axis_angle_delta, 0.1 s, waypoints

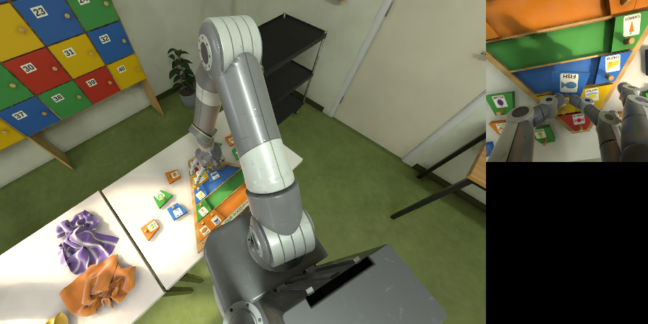R 508 35 92, 0 1 -100, -7 100 1, 6, tips 0 -16 175, 30 99 175, 0 13 177, -30 94 176. Base. Camera 1 126 945, 47 -24 -85, -45 -89 0

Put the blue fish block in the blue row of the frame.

position: -1.9 3.5 -0.7; rotation: 0.01 0.01 1.00 10.0; gripper: 0.0; thumb: 0.0 1.9 -0.9; index: 0.0 0.0 0.0; middle: 0.0 -3.0 -1.6; ring: 0.0 0.1 0.0
base: 0.1 0.0 0.0
